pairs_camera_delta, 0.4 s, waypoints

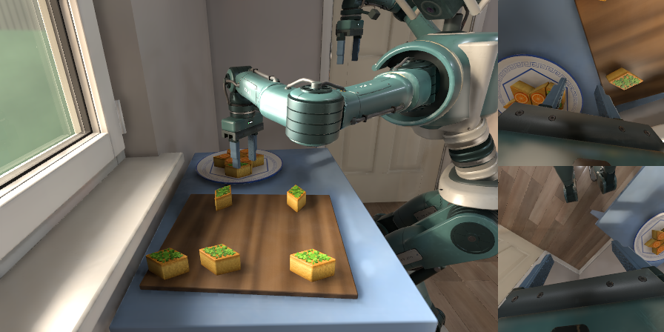R 341 -370 1051, 5 92 40, -64 33 -69, 110. L -12 -17 816, 3 91 40, -65 33 -69, 54. Base. Camera 1163, -5 -92 -40

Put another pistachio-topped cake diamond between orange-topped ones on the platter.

R: position x=+0 y=+0 z=+0 | L: position x=+126 y=+41 z=-96 rotation rx=+0.8 ry=+22.3 rz=+9.2 | base forward=+0 left=+0 turn_left=+0.0
